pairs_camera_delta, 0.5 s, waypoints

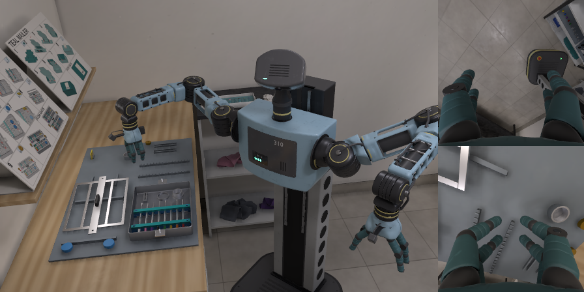R -340 41 1750, 7 86 51, -45 -43 79, 29, tips 18 -22 131, 19 22 131, -19 22 131, -19 -23 131. L 434 289 1155, 6 85 52, -77 -29 57, 112, tips 19 66 131, 19 -66 131, -19 -66 131, -19 66 131. Base. Camera 980, -6 -86 -51

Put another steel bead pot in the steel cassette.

R: position x=-57 y=-24 z=+81 rotation rx=+2.0 ry=+17.9 rz=+11.3 thumb thumb_x=+0 thumb_y=+0 thumb_z=+0 index index_x=+0 index_y=+0 index_z=+0 middle middle_x=+0 middle_y=+0 middle_z=+0 ring ring_x=+0 ring_y=+0 ring_z=+0 | L: position x=+0 y=+0 z=+0 rotation rx=+0.0 ry=+0.0 rz=-0.1
